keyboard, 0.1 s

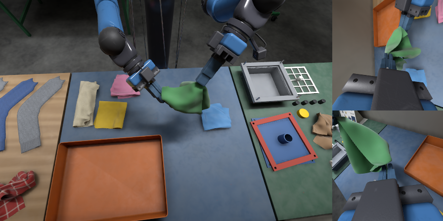R 12 452 235, 65 58 -49, -63 7 -77, 6. L 120 344 239, -47 72 -51, 12 63 77, 2. Base. Camera 704, 5 92 39, 100 -6 0

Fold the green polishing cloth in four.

R> a4 r6 w1 i1 e2 x6 L> d1 f3 x2
